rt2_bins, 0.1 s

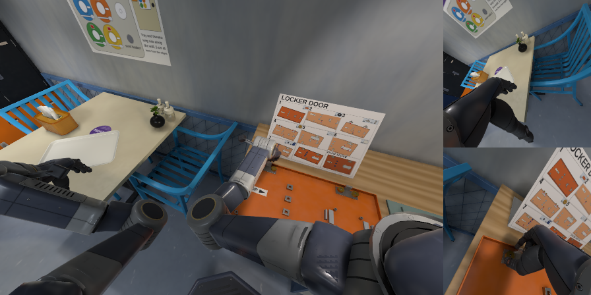R 557 -305 43, 0 0 -100, 67 -74 0, 15, tips 26 27 125, 14 69 126, 6 44 74, -10 40 66, -21 39 60. L 450 350 222, 0 0 -100, -100 0 0, 96, tips 15 12 123, 21 -106 124, 4 -106 125, -13 -107 122, -28 -104 102. Base. Camera 112 -15 667, 67 -13 -73, -19 -98 0

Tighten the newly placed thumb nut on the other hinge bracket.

0 128 127 141 128 128 128 202 123 131 127 130 123 128 128 128 128 128 128 128 128 128 128 128 128 128 128 128 128 0 128 128 128 128 128 128 128 128 128 128 128 128 128 128 128 128 128 128
